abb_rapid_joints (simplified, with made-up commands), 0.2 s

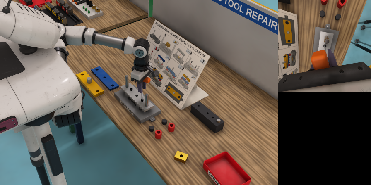R joints -74 109 88 121 73 81 -159, 641 82 142, 1 -1 -100, -92 -39 -1, 21. Torso joints 665. Base. Camera -26 -871 1140, 42 62 -66, 82 -57 -1
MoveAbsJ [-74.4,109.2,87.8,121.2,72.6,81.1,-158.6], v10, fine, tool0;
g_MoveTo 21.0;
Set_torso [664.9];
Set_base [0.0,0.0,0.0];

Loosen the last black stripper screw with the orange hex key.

MoveAbsJ [-74.2,109.3,88.2,121.1,72.6,80.9,-160.0], v10, fine, tool0;
g_MoveTo 0.0;
